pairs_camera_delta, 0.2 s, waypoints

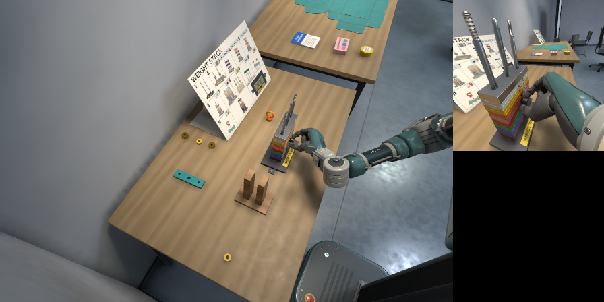R 240 -39 938, -54 0 84, 42 -87 26, 10, tips 16 29 124, 16 62 125, 7 45 63, -10 43 56, -22 40 53. Base. Camera 868, -4 -57 -82

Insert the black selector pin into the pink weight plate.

grip=+4 thumb thumb_x=+0 thumb_y=-3 thumb_z=+0 index index_x=+0 index_y=+3 index_z=+0 middle middle_x=+0 middle_y=+0 middle_z=+0 ring ring_x=+0 ring_y=+0 ring_z=+0 little little_x=+1 little_y=+0 little_z=+0
